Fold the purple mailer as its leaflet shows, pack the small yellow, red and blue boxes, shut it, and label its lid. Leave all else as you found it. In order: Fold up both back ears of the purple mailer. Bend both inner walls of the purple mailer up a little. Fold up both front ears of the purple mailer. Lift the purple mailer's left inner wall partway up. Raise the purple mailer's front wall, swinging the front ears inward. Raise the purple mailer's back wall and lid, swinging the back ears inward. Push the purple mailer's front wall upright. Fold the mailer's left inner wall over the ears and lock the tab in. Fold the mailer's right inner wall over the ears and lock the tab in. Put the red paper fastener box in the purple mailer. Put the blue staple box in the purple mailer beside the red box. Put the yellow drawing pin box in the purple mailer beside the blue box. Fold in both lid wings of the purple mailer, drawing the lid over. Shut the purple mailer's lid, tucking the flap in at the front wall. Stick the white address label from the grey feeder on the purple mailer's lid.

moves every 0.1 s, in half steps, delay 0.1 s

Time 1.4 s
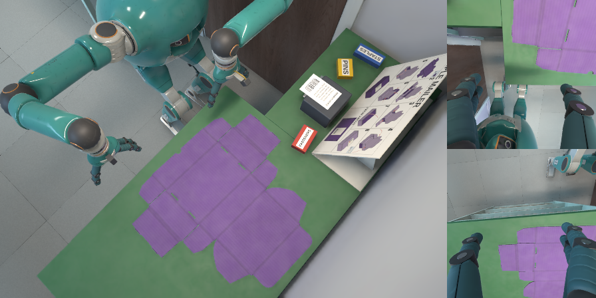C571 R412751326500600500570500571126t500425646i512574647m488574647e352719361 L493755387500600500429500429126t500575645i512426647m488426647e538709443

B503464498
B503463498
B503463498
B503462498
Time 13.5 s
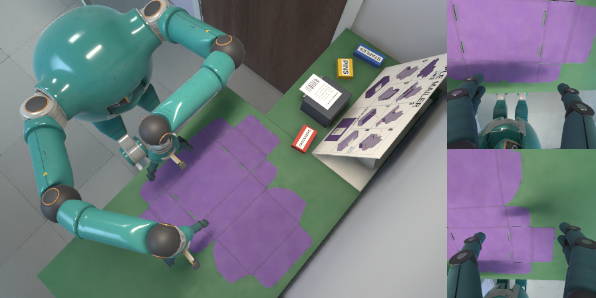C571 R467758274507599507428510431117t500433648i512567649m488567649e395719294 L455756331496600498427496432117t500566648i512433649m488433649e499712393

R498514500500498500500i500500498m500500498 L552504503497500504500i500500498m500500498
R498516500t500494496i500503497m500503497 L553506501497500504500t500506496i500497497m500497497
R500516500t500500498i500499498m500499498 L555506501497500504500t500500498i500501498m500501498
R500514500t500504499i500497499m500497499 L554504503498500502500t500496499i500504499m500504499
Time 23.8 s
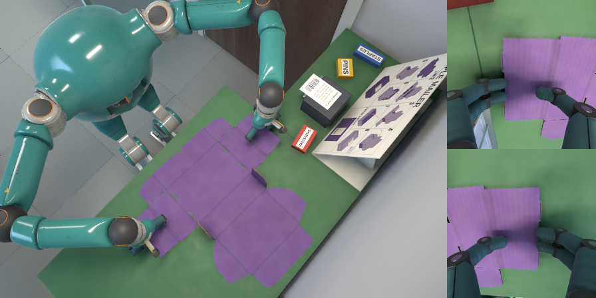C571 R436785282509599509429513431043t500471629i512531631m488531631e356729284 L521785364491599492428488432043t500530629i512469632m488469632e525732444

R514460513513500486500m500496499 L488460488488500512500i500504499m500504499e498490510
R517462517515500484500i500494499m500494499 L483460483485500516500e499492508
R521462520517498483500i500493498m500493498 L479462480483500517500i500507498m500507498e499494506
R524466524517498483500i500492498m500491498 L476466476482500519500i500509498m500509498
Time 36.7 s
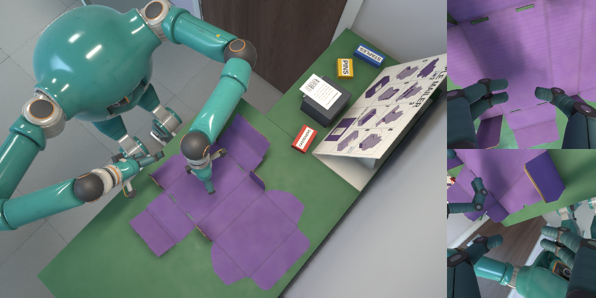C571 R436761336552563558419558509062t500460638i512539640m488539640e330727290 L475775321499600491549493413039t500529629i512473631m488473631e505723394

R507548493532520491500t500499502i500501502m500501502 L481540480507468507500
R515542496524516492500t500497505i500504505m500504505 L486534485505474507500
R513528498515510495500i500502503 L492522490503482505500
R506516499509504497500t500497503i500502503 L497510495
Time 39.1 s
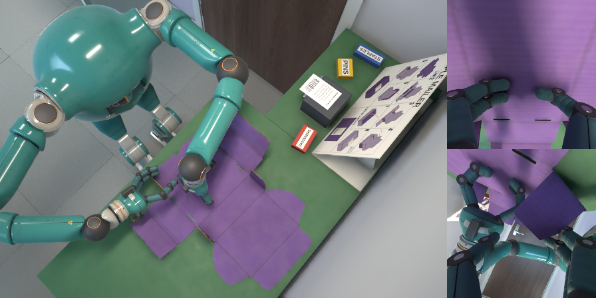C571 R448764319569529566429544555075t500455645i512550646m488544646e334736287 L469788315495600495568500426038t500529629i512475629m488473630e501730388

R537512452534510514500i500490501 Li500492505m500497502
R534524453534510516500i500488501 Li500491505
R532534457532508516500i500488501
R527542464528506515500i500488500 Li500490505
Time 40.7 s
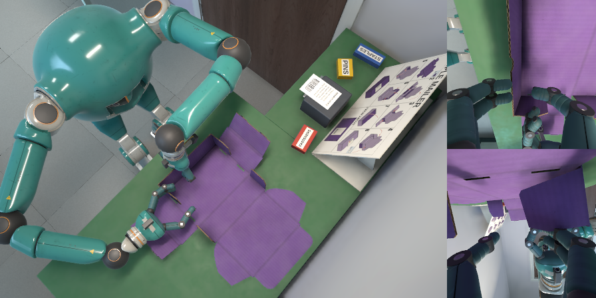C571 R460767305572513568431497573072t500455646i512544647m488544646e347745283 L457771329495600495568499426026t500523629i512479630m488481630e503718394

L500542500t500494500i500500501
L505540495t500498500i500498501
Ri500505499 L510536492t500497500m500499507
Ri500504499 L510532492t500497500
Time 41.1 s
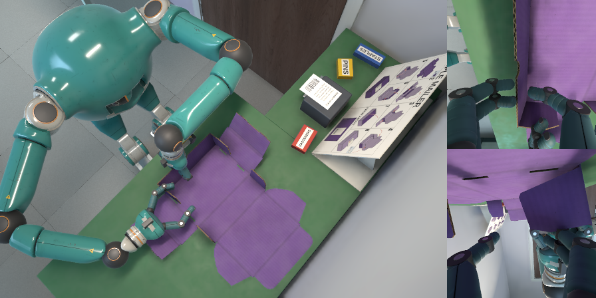C571 R460767305572513568432497573074t500455646i512546647m488544646e347745283 L455775331495600494567500426016t500517630i512481631m488487622e503720394

Ri500498500 Lt500496500m500497510
Ri500494501 Lt500496500m500497509
Ri500492501 Lt500496500
Ri500490501 Lt500496500
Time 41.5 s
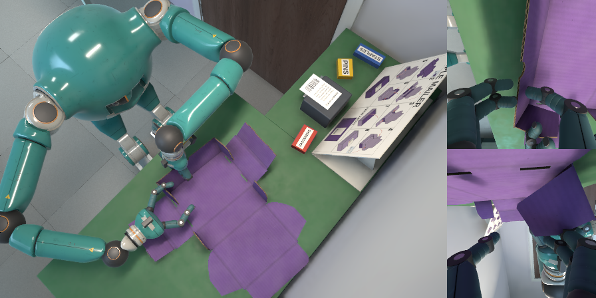C571 R459767306572513568431496573077t500455645i512553646m488544646e347745283 L455776331494600495567500426013t500513630i512480631m488486622e504720394

Ri500488501
Ri500487501 Lt500497500m500495509
Ri500486501 Lt500497500m500493509
Ri500486501 Lt500497500
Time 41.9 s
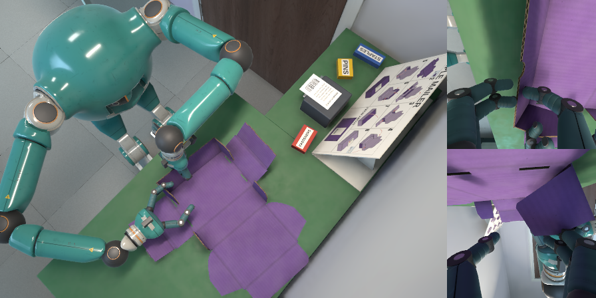C571 R459767306572513568431496573076t500455645i512550646m488544646e347745283 L456776331494600495567500426009t500509630i512480631m488486622e504720394

Ri500485501 Lt500497500m500493509
Ri500485500 Lt500501499i500502499m500494508
Ri500484500 Lt500499498i500503499m500496508
Ri500484500
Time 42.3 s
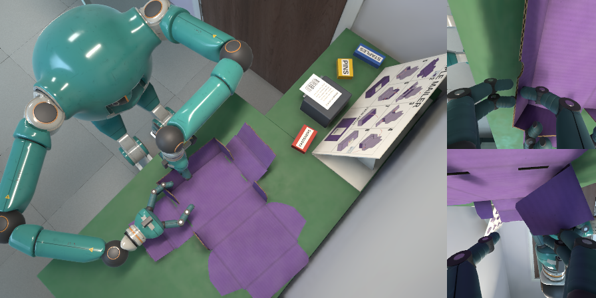C571 R459767306572513569431496573075t500455646i512548646m488544646e347745283 L456776330494600495567500426008t500508629i512481631m488485622e504720394

Ri500484500 Lt500498498i500503499
Ri500484500 Lt500499499
Ri500484500
R504524489492500497500
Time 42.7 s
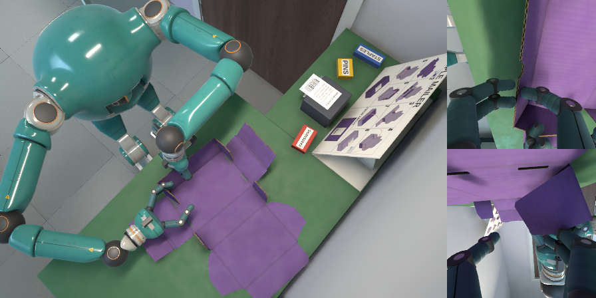C571 R459767306572513569431496573073t500455646i512546646m488544646e346745283 L456776330494600494567500426006t500508629i512484630m488485621e504720394

R504508489499504504500i500484500
R507488485506510513500 L505526495
R519468475515516521500 L505532495
R532458469523520530500i500494500 L507536493
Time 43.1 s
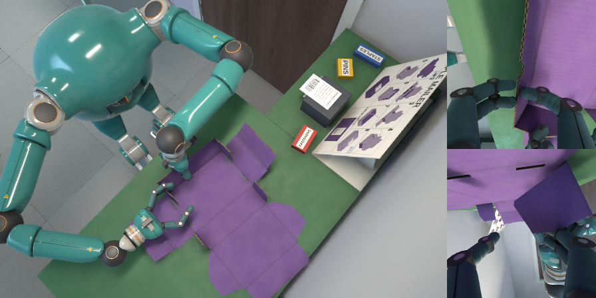C571 R460764304574517566436487576068t500455646i512534646m488544646e346741284 L455777330494600495567500426008t500507628i512484630m488482622e504721394

R544470457526520535500i500508501 L512532492
R554484444526520537500i500512501 L512526488500498498500i500503499
R562494438528522537500i500511500e562472496 L515524486e499508496
R564498438530522538500 Le502512498
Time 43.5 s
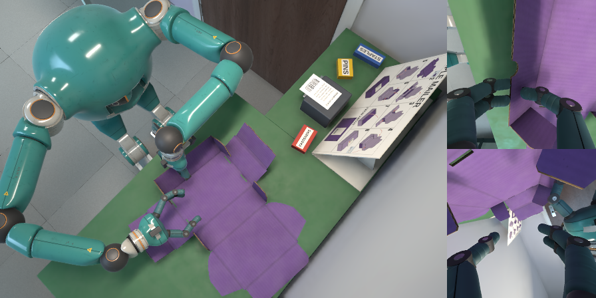C571 R470758295577525558455457578070t500455646i512539647m488544646e356735283 L454778331494600495567501426014t500507628i512477632m488475625e504721393

R563508444528522537500 Lm500506505
R561524450528520539500 Li500508496
R558548459528520537500i500501500
R550566472523518532500
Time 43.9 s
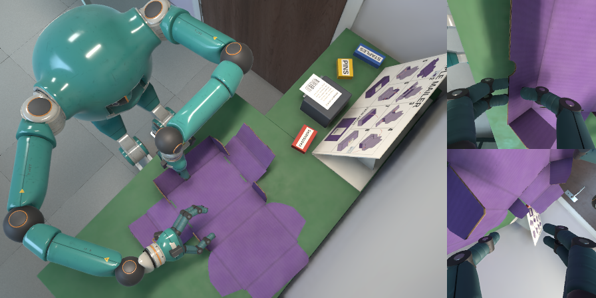C571 R481760284577534553480434572072t500455646i512543647m488544646e368732283 L454779331493600495567501426015t500507628i512475633m488474626e504722393

R525564486513512518500
R504550499505506507500
R490530510
R482514519500498500500
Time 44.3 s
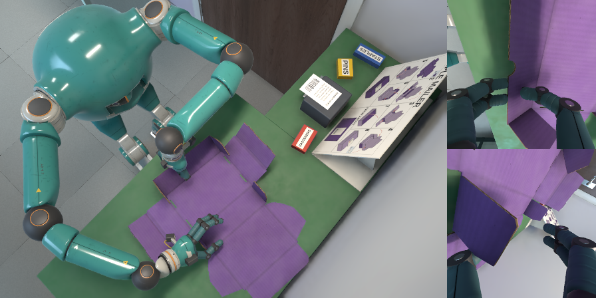C571 R487771281577541550497425566072t500455645i512544647m488544646e376735284 L454779331493600495567501426016t500507628i512474633m488473626e504722393

R479500527503496496500t500501500
R476492530505496493500
R472486532506496491500t500503500 Lm500509503
R470484533504494489500
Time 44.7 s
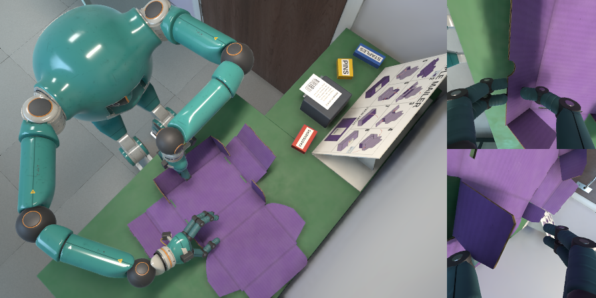C571 R483768284577538552490427568075t500452645i512544647m488544646e370734283 L455779331493600495567501425016t500507628i512475633m488472627e504722394

R465486537499488482500t500505501
R461486538494486477500
R458492541492484476500
R461498540492482474500t500504500
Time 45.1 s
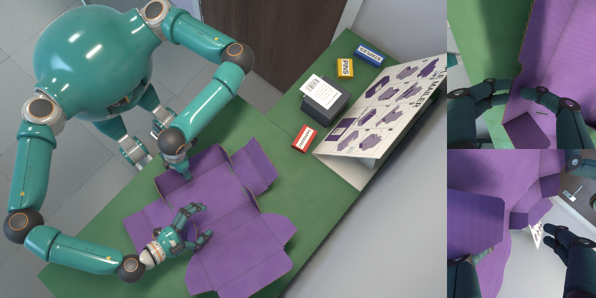C571 R477764290576531557476432570073t500454645i512544647m488544646e363735283 L456780331494600495567501426013t500507628i512479632m488474628e504723394

R461506538490482474500
R459512538487484471500
R461520538485484471500e463520502
R464526534483482469500t500501500e469520503
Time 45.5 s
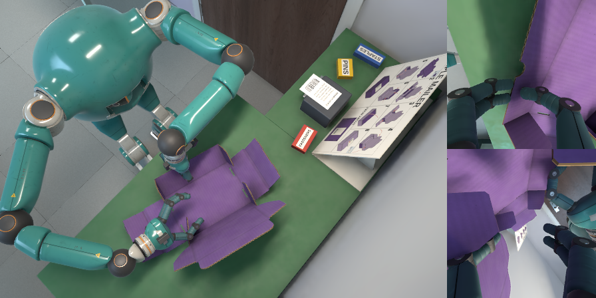C571 R467763298574522564453450572070t500457645i512544647m488544646e352739283 L456780330494600495567500426011t500507628i512481631m488477629e504723393

R469530529483486469500
R474534524481490470500t500499500
R479534517480492472500
R486530512482492477500t500499500
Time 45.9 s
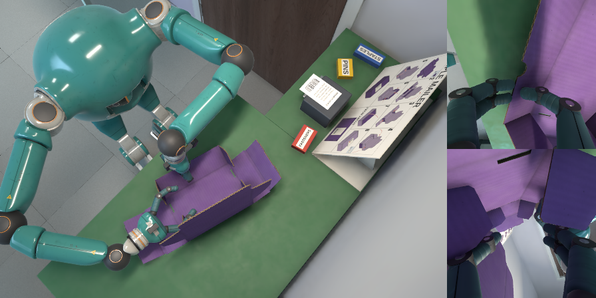C571 R461768304572516567437475574071t500457645i512544647m488544646e347743283 L456781330495600495567500426009t500507628i512482630m488478630e504723393

R493530507485494481500t500499500
R499526508490496486500i500498500
R501518504497500491500t500499500 Li500501500
hold
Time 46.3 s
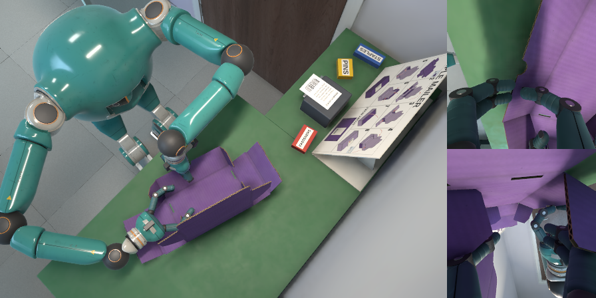C571 R460770304571516568433490573072t500455645i512545647m488544646e347745283 L456781330495600495567500426009t500507628i512483629m488479630e504723393

R498514502504500499500
hold
hold
hold
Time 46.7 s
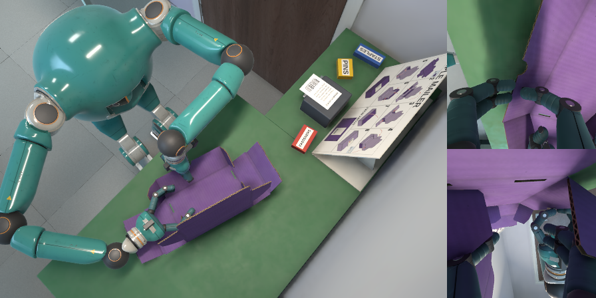C571 R459771304572516568433493574073t500454645i512544646m488544646e347746283 L456781330495600495567500426008t500507628i512483629m488479630e504723393

hold
L503496496
Rt500501500 L503490496t500508501i500503501m500508500
L501484496m500509500
L502476498t500510501i500499501m500506500
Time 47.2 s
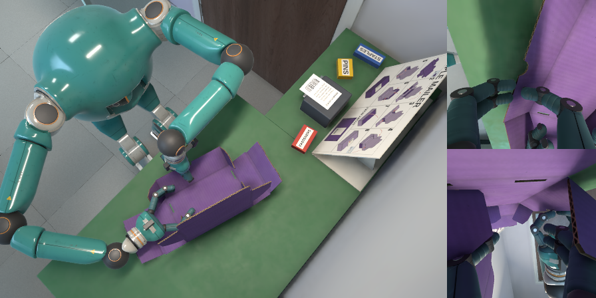C571 R459771304572516568433493574073t500455645i512544646m488544646e347746283 L456779330495600495567500426011t500512629i512485630m488483631e504722393

Rt500501501 L508450499498506500500t500506501
L520422503494512497500t500505500i500496500m500500499
L539428511487526492500t500503500m500497500
Rt500502500 L558448518480540488500t500503500i500497500m500495500
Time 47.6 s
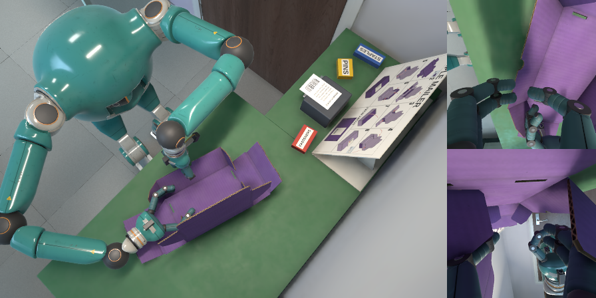C571 R459771304572516568433493574073t500454646i512544646m488544646e347746283 L461765331497599490559494420018t500519629i512482630m488485630e505716398

L568466520478548486500
L568474520478548486500t500502500i500498500m500496500
L568476520478548486500e540500576
L568478520478548486500t500502500i500498500m500497500
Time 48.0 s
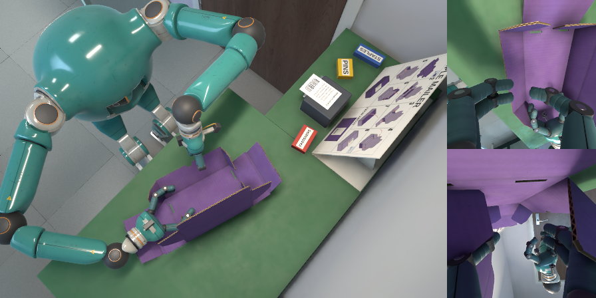C571 R459771304572516568433493574072t500455646i512544646m488544646e347746283 L474759334501597476530477408023t500521629i512480631m488481631e512716409

L568478520478548486500
L568478518478548486500t500502500i500498500m500498500
L568478518476548486500
L568478520478548486500t500502500i500498500m500498500
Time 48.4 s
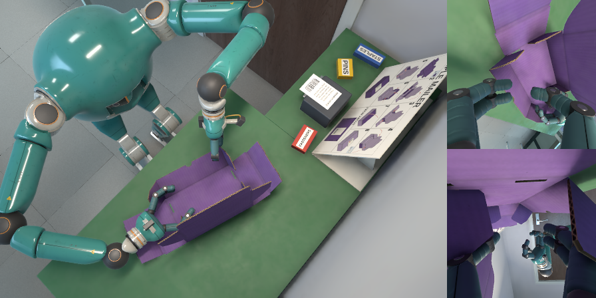C571 R459771304572516567433493574072t500455646i512544646m488544646e347746283 L490753339498590457488457411027t500523629i512478631m488478631e521719430

L567482522478548486500
L567486524478548486500t500503501i500498500m500498500
L564496529478548486500i500498500
L561504533476548486500t500503500i500498500m500498500
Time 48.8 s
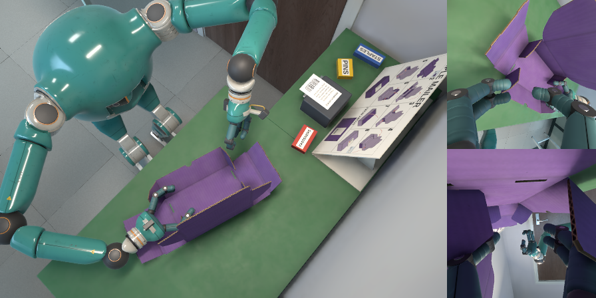C571 R459771304572516567433493574072t500455646i512544646m488544646e347746283 L504750344489583445454446429032t500525630i512476631m488476631e524725447

L556514538476548486500i500498500
L552520541478546486500m500498500
L541520533484538489500
Rt500500499 L528516523489526492500
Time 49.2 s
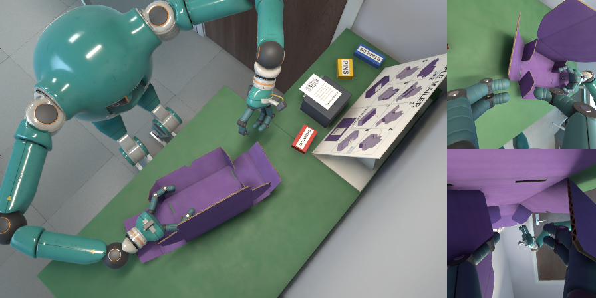C571 R459771304572516567433493574072t500455646i512544646m488544646e347746283 L515753352477574437430442458035t500527629i512475631m488474631e523730461

L514508511495514495500
Le497492506
L500502498
Rt500501501 L500502498500500500500
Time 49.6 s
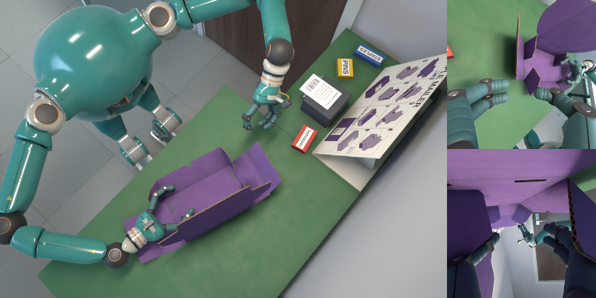C571 R459771305572516568433493573072t500455645i512544646m488544646e347746283 L517754354475573437426443463036t500527629i512474631m488474631e522730463

hold
hold
hold
L479504494501490504500m500501500
L453510490501476508500t500499500
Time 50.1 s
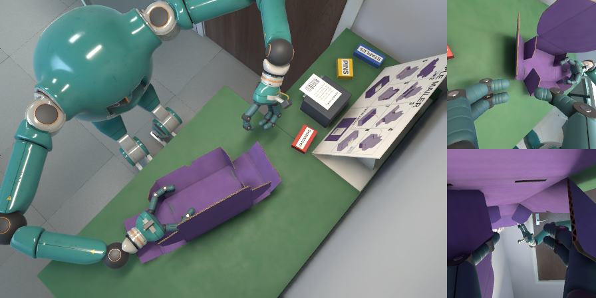C571 R459771304572516568433493574072t500455645i512544646m488544646e347746283 L515754353475573436428442461036t500527629i512474631m488474631e522729463

L429512486502464513500i500501500m500502500
L413514485504458515500m500501500
L407516484505454517500t500498499i500502499m500502499
L406516482505452519500t500497501i500503500m500502500
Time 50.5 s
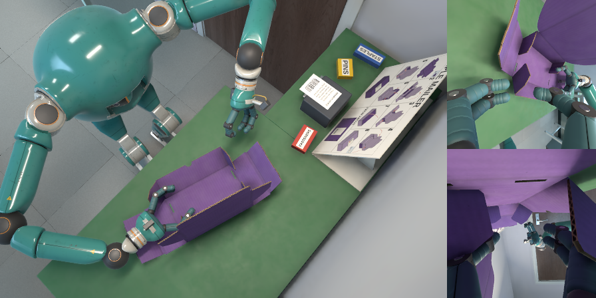C571 R459771304572516568433493574072t500455645i512544646m488544646e347746283 L497757350488573433449437441033t500526629i512475631m488475631e522727461

L408516480505452519500t500497499i500503499m500503499
L410518478505452519500t500498501i500503500m500502500
L413524475505452519500t500499499m500502499
L416528471505452519500t500496498i500504498m500504498
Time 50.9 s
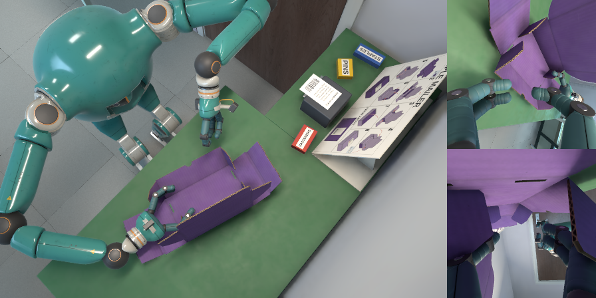C571 R459771304572516568433493574072t500455645i512544646m488544646e347746283 L478761346502575434482435426028t500523629i512478630m488478630e524727442

L421536466505452519500t500501500i500501500m500501500e479498362
L423542462505452519500t500497499i500503499m500503499
L428546459505450517500t500499501i500500501m500501501
L434550458505452517500t500498500i500501500m500501500
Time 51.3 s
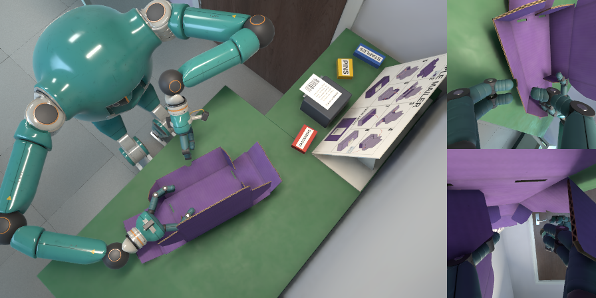C571 R459771304572516568433493574072t500455645i512544646m488544646e347746283 L461770338515578439517438424023t500521628i512481629m488481629e517728412

L447540464504464515500t500499501i500500501m500500501
L465526478500476510500t500498500i500502500m500502500
L484514489501486504500t500501501i500499501m500499501
L495506495t500500501i500500501m500500501
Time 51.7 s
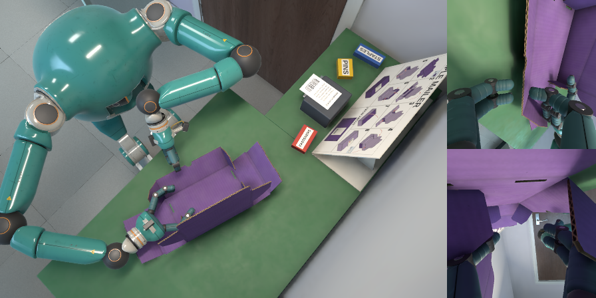C571 R459771304572516568433493574072t500455645i512544646m488544646e347746283 L453776333521581445537441428021t500519629i512481630m488481630e509732397

hold
hold
hold
L506508489498500502500t500499499i500501499m500501499
L510518479496502501500t500496498i500504498m500504498
